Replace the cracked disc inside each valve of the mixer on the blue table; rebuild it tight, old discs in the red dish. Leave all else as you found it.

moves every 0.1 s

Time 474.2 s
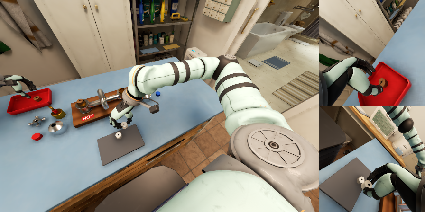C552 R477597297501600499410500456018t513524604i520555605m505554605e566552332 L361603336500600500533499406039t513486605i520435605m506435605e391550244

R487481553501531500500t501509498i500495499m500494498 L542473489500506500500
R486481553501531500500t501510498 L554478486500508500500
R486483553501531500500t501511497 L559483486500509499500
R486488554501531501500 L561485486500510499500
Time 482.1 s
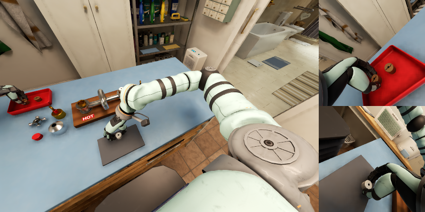C552 R470611292500600500413500450027t513521604i520561605m505560605e557565332 L350612330500600500557500418017t513476604i520447605m505446605e390554243

Rt499498500i500499500m501500500
L502498499
hold
Rt500501500i500498500m500498500 L502498499499500500500t500491498i499504499m500505498
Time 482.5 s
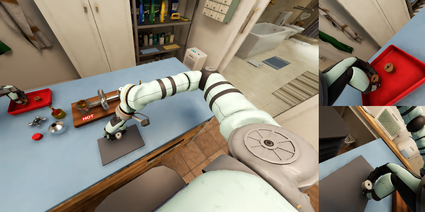C552 R470611292500600500413500450027t513519604i520559605m506560605e557565332 L350613331500600500557500418017t513476604i520447605m505446605e391554243

Rt500504500i500496500m500496500 Lt500497500i500501500m500502500
Ri500496500 Lt500501500i500499500m500499500
Rt500503500i500495500m500496500 Lt500501500i500499500m500498500
Rt500503500i500495500m500496500 Lt500501500i500498500m500498500
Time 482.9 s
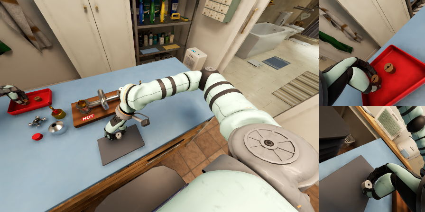C552 R470611292500600500413500450020t513522604i520555605m506556605e557565332 L350613331500600500557499418021t513478604i520445605m505445605e391554244

Rt500499500i500495500m500501500 Lt500502500i500497500m500497500
Rt500503499i500499499m499499499 Lt500506500i500494500m500493500
Rt501509498i499498499m499497499 Li500493500
Rt501512498i499497499m500496499 Lm500495500
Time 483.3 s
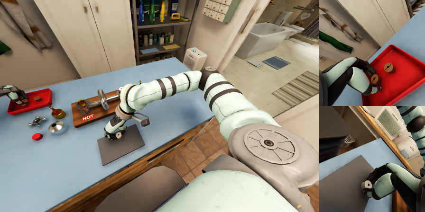C552 R470611292500600500413500450018t513523604i520554605m505555605e557565332 L350613331500600500557499418032t512483604i520439605m505438605e391555244

Rt501508498i499497499m500497499
Ri499495499m500496499
Rt500507498 L501498498
R501497499
